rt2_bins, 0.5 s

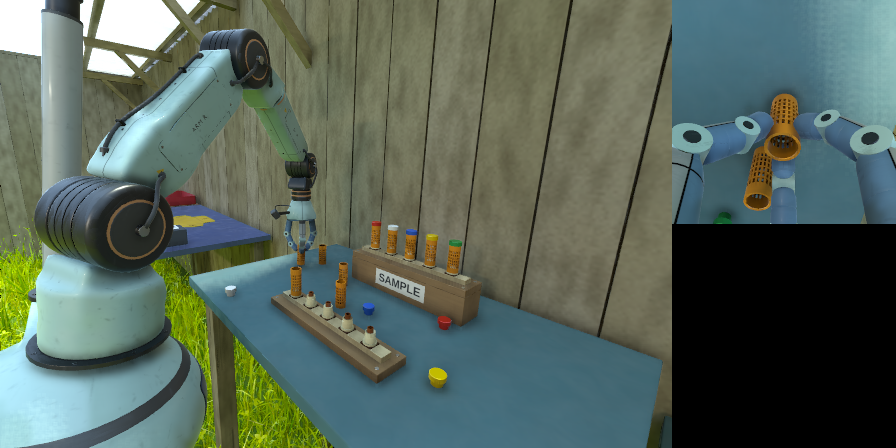R 459 242 61, 0 0 -100, 49 87 0, 18, tips 0 -17 146, 14 9 146, -15 8 147. Base. Camera -57 -517 346, 64 74 -22, 76 -65 2

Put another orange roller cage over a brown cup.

0 107 51 150 128 128 128 250 128 128 128 128 128 128 128 128 128 128 128 128
